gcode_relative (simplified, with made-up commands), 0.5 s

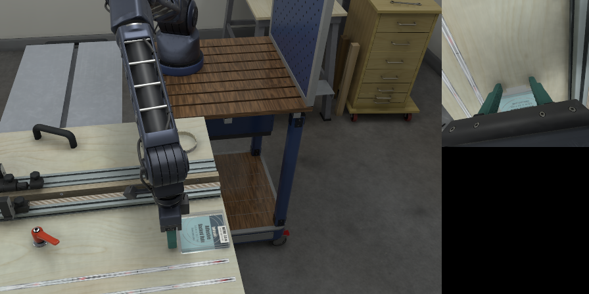R 242 824 35, -1 0 -100, -1 -100 0, 56. Camera 258 1503 888, -14 -74 -65, -99 16 3

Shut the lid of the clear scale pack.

G91 G1 X0.1 Y0.1 Z79.6
